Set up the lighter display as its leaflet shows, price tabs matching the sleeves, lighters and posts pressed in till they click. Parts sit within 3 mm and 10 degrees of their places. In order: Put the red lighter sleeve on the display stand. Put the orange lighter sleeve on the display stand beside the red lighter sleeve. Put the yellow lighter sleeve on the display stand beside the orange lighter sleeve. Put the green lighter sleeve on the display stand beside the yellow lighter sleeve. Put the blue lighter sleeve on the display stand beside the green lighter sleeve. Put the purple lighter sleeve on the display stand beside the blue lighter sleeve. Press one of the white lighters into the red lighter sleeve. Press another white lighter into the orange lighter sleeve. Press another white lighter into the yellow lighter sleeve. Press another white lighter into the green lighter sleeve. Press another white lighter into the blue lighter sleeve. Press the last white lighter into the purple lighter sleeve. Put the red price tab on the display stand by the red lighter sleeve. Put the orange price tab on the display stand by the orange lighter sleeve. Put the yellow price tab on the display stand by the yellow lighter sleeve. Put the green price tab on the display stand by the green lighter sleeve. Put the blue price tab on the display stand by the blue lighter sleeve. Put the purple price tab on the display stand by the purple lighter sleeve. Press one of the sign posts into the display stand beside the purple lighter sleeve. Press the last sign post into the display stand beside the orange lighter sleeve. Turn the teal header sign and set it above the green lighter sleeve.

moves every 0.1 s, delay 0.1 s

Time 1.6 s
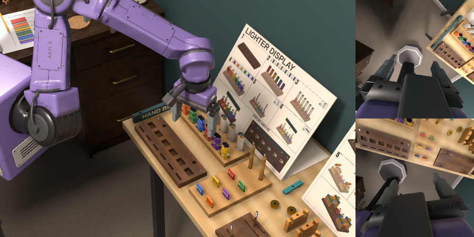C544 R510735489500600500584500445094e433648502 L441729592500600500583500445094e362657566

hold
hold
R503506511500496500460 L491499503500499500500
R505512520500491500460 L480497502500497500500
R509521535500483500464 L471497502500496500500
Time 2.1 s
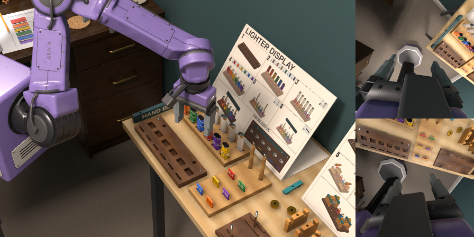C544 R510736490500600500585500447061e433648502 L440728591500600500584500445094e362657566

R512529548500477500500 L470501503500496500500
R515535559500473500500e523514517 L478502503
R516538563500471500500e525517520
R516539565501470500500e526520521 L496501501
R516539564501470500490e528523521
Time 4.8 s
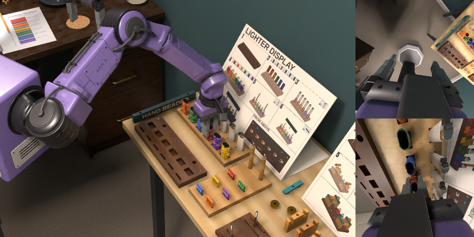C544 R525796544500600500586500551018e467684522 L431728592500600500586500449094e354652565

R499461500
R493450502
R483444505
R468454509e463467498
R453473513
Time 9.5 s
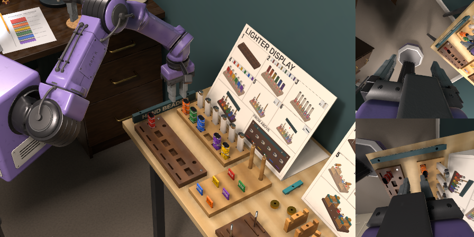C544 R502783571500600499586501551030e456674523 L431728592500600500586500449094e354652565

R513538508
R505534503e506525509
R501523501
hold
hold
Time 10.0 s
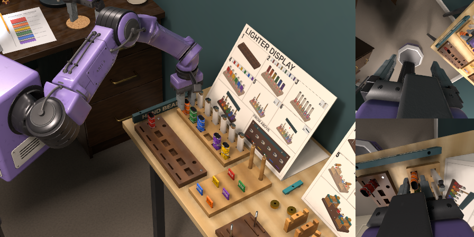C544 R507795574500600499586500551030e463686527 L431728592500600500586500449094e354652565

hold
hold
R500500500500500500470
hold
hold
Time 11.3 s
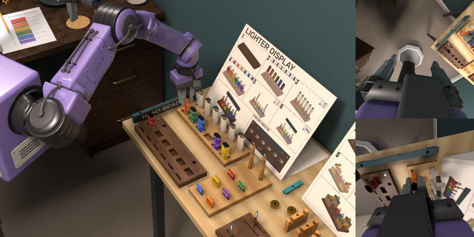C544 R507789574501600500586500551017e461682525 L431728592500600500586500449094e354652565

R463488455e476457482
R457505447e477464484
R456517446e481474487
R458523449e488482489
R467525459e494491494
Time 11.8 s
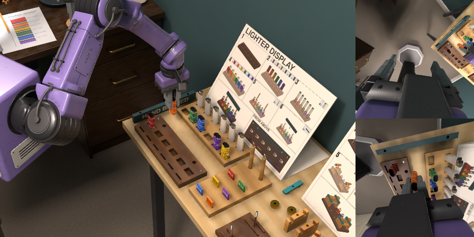C544 R494783559501600500586499551017e453666519 L431728592500600500586500449094e354652566

R477523471
R486518483
hold
hold
hold
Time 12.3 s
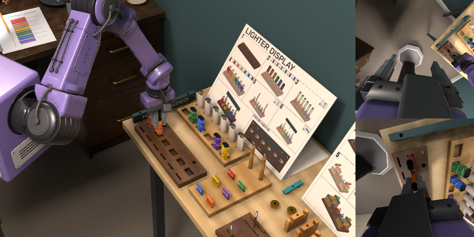C544 R485791547500600500586500551017e452665518 L431728592500600500586500449094e354652565

hold
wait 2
R501501500
R501503500
R501505500
R500507500
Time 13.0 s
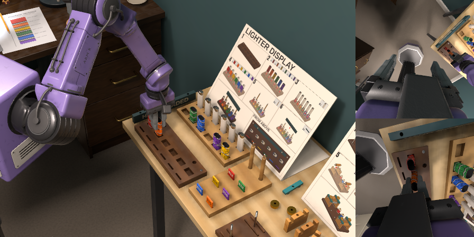C544 R485792547500600500586500551017e452665518 L431728592500600500586500449094e354652565

R500507500
R500508500
R500508500
R500507500
R500505500
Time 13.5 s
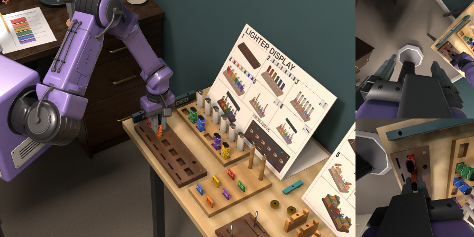C544 R485795547500600500586500551017e454667519 L431728592500600500586500449094e354652565

hold
hold
hold
hold
R500500500501500500513
hold
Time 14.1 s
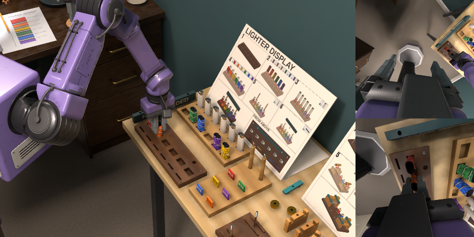C544 R485796547500600500586500551017e454668520 L431728592500600500586500449094e354652565

hold
R500500500500500500500
R499495500
R499484500
R504470498
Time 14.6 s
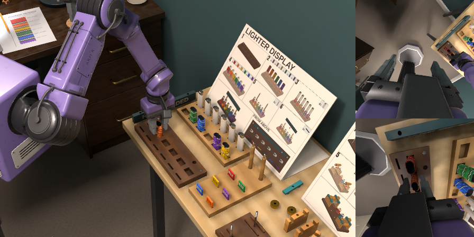C544 R485796547500600500586500551030e455668519 L431728592500600500586500449094e354652565

R514455494
R528454487
R545465479e512485477
R559481474
R568493470
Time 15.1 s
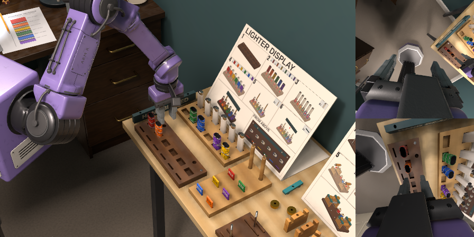C544 R494781543501600501586499551030e453660511 L431728592500600500586500449094e354652565

R571498469
R572500468
R571502467
R569507468
R561518471e538530489
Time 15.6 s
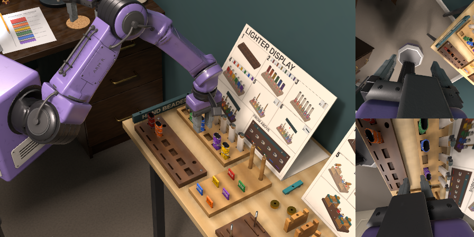C544 R521780531500600500586500551030e469664504 L431728592500600500586500449094e354652566

R546534479
R529543487
R514541494
R505531498
R500518500
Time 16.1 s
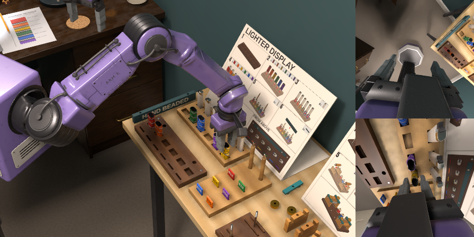C544 R536793524499600500586501551030e482676501 L431728592500600500586500449094e354652565

hold
hold
hold
hold
hold
R500500500500500500470
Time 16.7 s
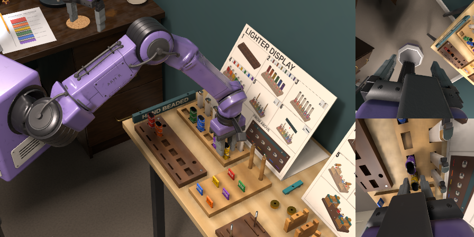C544 R536796524500600500586500551030e484679502 L431728592500600500586500449094e354652565

hold
hold
hold
R500497500
R500489500
R500477500
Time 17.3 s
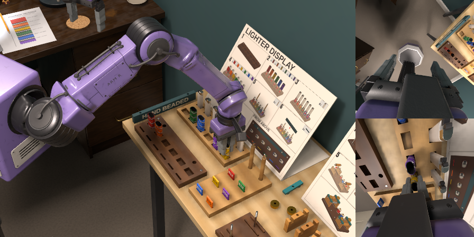C544 R536796524500600500586500551017e484679502 L431728592500600500586500449094e354652565

R499462500
R494451502
R484445505
R470452508e466462498
R454471513e463468505
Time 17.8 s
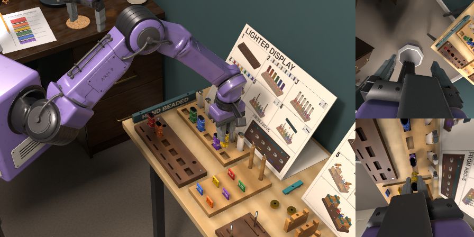C544 R534780525501600501586499551017e479670500 L431728592500600500586500449094e354652566

R442493516e464476512
R436511518
R434521518
R435526517
R438527516
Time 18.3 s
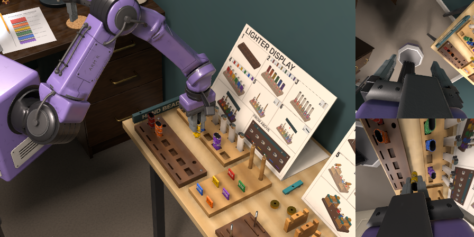C544 R512779532501600500586499551017e465661504 L431728592500600500586500449094e354652565

R443527515
R452527513
R466524509
R479519505
R490511503
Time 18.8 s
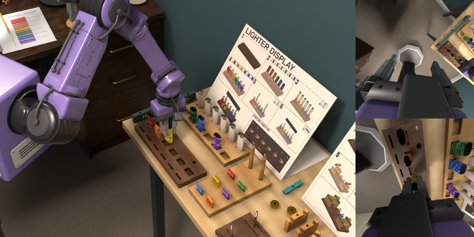C544 R492790537500600500586500551017e459662511 L431728592500600500586500449094e354652565

R495506501
hold
hold
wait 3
R500501500
R500504500
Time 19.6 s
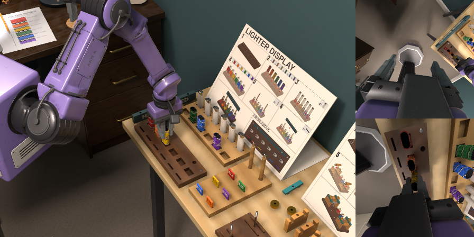C544 R491792537500600500586500551017e459663512 L431728592500600500586500449094e354652565

R500506500
R500507500
R500508500
R500508499
R500508500
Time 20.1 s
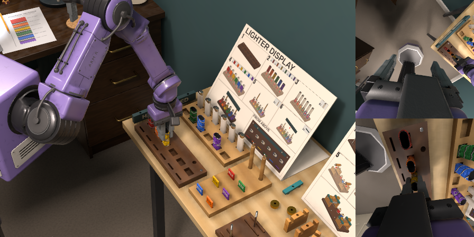C544 R491794537500600500586500551017e460665513 L431728592500600500586500449094e354652565

R500506500
hold
hold
hold
R500500500500500500513
hold
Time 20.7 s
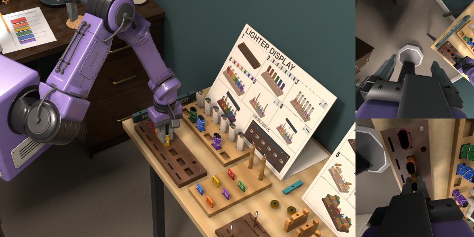C544 R491796537500600500586500551017e461666514 L431728592500600500586500449094e354652565

hold
R500493500
R500482500
R501465502e480479490
R504449505
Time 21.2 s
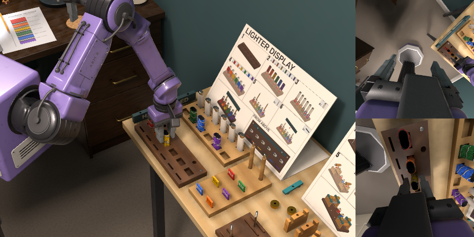C544 R491795537500600500586500551030e460665513 L431728592500600500586500449094e354652565

R513447515
R525456530
R537473544
R545487554
R546503555
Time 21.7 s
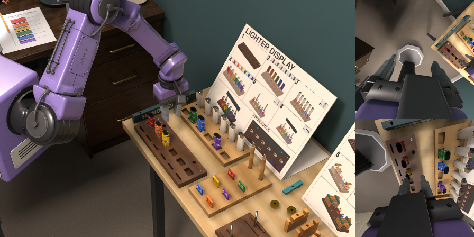C544 R497777545500600500586499551030e454659510 L431728592500600500586500449094e354652565

R543518551
R532534539e524550527
R520547524
R510549512
R503543505
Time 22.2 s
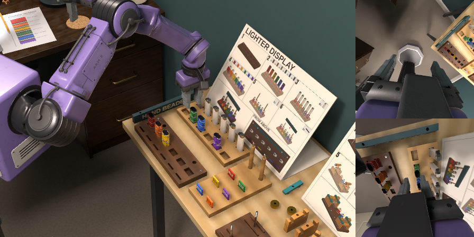C544 R512784563500600499586501551030e464676520 L431728592500600500586500449094e354652565

R501530502
hold
hold
hold
hold
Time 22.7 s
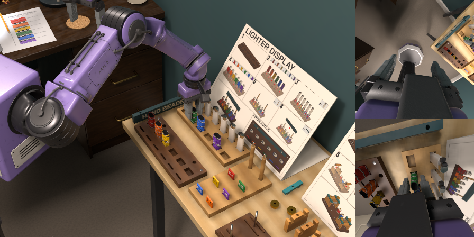C544 R513796564500600500586500551030e467684523 L431728592500600500586500449094e354652565

hold
R500500500500500500470
hold
hold
hold
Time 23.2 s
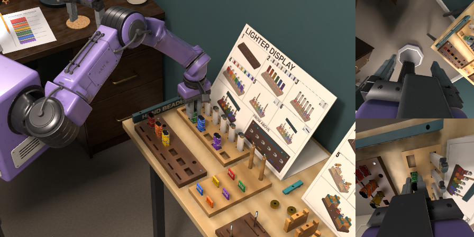C544 R513796564500600500586500551017e467684523 L431728592500600500586500449094e354652565

R500498500
R500491500
R500479499
R499462499
R499448495
R498443483
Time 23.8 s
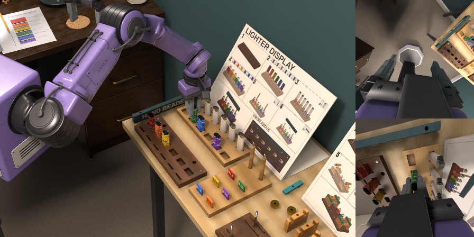C544 R513791564500600500586500551017e466680522 L431728592500600500586500449094e354652565

R497449468e485457475
R494474452
R490501441
R481523436
R473532438
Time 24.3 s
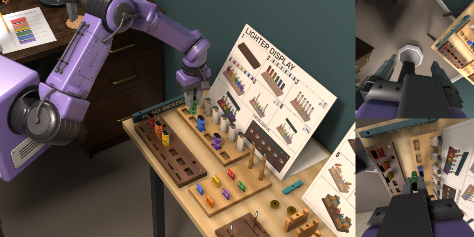C544 R511776552501600501586499551017e461665513 L431728592500600500586500449094e354652566

R466534445
R464531453
R468527465
R477521476
R487514487
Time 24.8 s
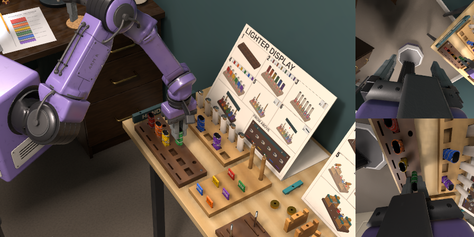C544 R500788531500600500586500551017e463661507 L431728592500600500586500449094e354652566

hold
hold
hold
hold
hold
R500501500
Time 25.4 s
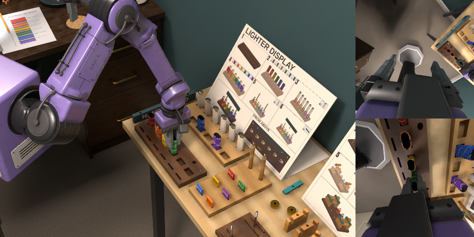C544 R496792528500600500586500551017e464662507 L431728592500600500586500449094e354652565

R500502500
R500505500
R500506500
R500507500
R500508500
R499508500
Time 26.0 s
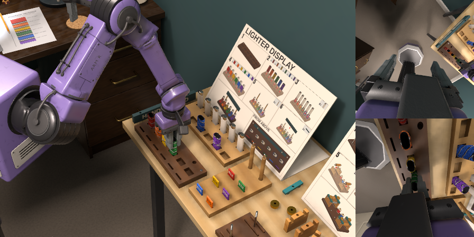C544 R497793528500600500586500551017e465663507 L431728592500600500586500449094e354652565

R499508500
hold
R500503499
hold
hold
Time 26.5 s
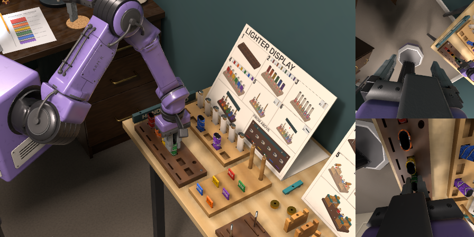C544 R496796528500600500586500551017e466665508 L431728592500600500586500449094e354652565

R500500500
hold
R500500500500500500513
hold
hold
hold
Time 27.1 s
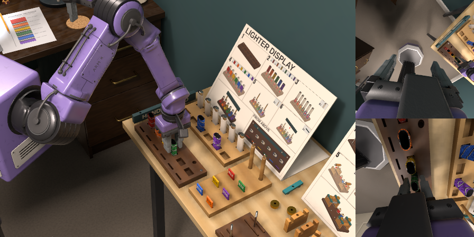C544 R496796528500600500586500551030e466665508 L431728592500600500586500449094e354652565

hold
R500491500
R500480500e486486497
R502462503e476476491
R504447506
R515448519
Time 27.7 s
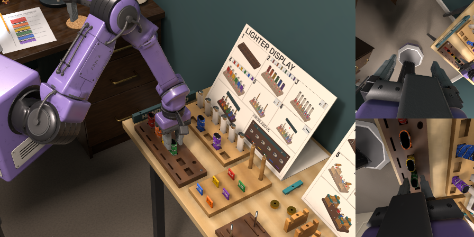C544 R497791528500600500586500551030e463662507 L431728592500600500586500449094e354652565

R528459533
R539476547
R546489555
R545506555
R541521550
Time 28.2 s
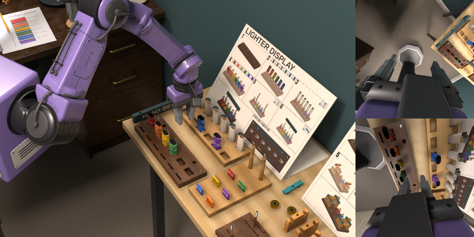C544 R507776540500600500586500551030e460660508 L431728592500600500586500449094e354652565

R530538536e524548527
R518549521
R509549509
R503541503
R501526501
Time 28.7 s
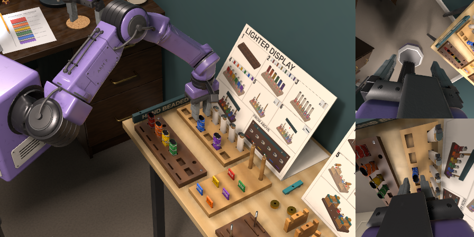C544 R518789554499600499586501551030e469677517 L431728592500600500586500449094e354652565

R500514500
hold
hold
hold
hold
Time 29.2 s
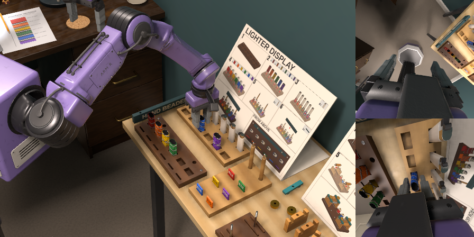C544 R519796554500600500586500551030e471682518 L431728592500600500586500449094e354652565

R500500500500500500470
hold
hold
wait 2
R500494500
R500486500
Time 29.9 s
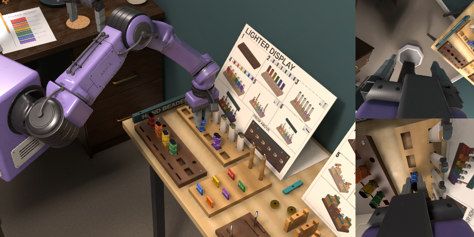C544 R519796554500600500586500551017e471682518 L431728592500600500586500449094e354652565

R499471499
R499457497
R498454484
R497461467
R494480449
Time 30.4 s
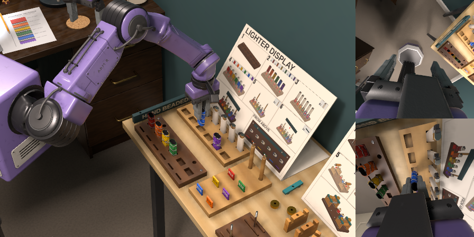C544 R519785553501600500586499551017e468674515 L431728592500600500586500449094e354652565

R490498439e497473474
R481511436
R472517438
R465520446
R463521453
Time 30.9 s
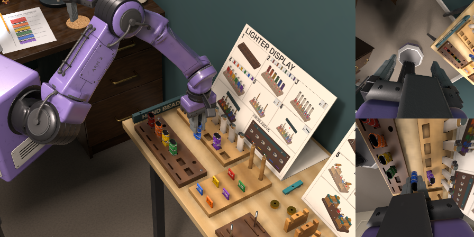C544 R514783531500600501586500551017e467663505 L431728592500600500586500449094e354652566

R469521466
R478520477
R488515488
hold
hold
